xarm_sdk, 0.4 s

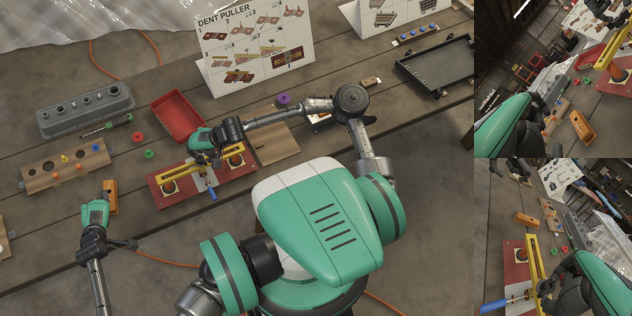R 434 116 168, -1 -1 -100, 66 75 -2, 17, tips 15 24 124, 15 68 125, 7 43 74, -9 40 66, -21 39 59. L 392 447 160, 40 5 -92, -85 39 -35, 30, tips 16 -16 107, 16 -78 108, 6 -44 74, -10 -41 66, -21 -39 60. Base. Camera -242 297 1519, 42 -18 -89, -41 -91 0
right.set_servo_cartesian([433.9, 115.7, 168.0, -179.0, 0.1, 138.5])
right.set_gripper_position(153)
right.move_thumb(15.4, 23.5, 124.4)
right.move_index(15.0, 68.3, 124.8)
right.move_middle(6.6, 43.4, 74.1)
right.move_ring(-9.5, 39.9, 66.0)
right.move_little(-21.5, 39.3, 59.4)
left.set_servo_cartesian([391.7, 447.0, 159.5, -159.1, 11.6, -110.4])
left.set_gripper_position(269)
left.move_thumb(15.7, -15.6, 107.1)
left.move_index(16.3, -78.2, 107.6)
left.move_middle(6.2, -43.7, 74.0)
left.move_ring(-10.0, -40.6, 65.8)
left.move_little(-21.2, -38.7, 59.9)
base.move(0.0, 0.0, 0.0)

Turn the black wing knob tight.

right.set_servo_cartesian([446.5, 118.1, 149.7, -179.6, -0.5, 141.0])
right.set_gripper_position(158)
right.move_thumb(14.9, 23.1, 124.4)
right.move_index(15.0, 69.6, 124.8)
right.move_middle(6.5, 43.5, 74.8)
right.move_ring(-9.5, 40.1, 66.5)
right.move_little(-21.4, 39.4, 59.8)
left.set_servo_cartesian([391.8, 447.5, 159.2, -159.1, 11.6, -110.4])
left.set_gripper_position(272)
left.move_thumb(15.4, -15.3, 107.1)
left.move_index(16.4, -78.1, 107.6)
left.move_middle(6.2, -43.8, 73.8)
left.move_ring(-10.1, -40.9, 65.5)
left.move_little(-21.0, -38.6, 60.0)
base.move(0.1, 0.1, 0.0)
